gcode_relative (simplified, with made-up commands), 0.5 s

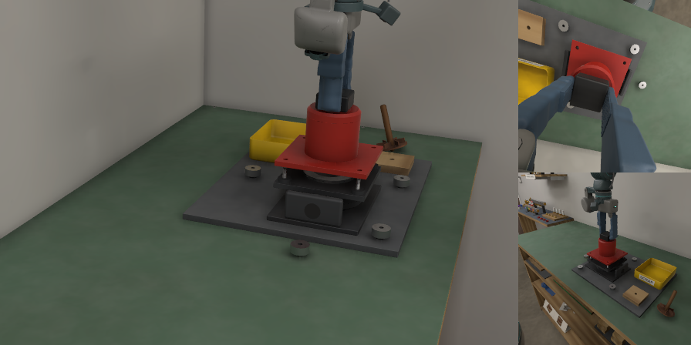R 576 127 181, 0 1 -100, -29 96 1, 47. Camera 40 1086 488, 53 -77 -36, -82 -58 4

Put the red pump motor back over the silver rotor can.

G91 G1 X-0.1 Y-0.1 Z-5.2 A0.0 B0.0 C0.0 S37.7
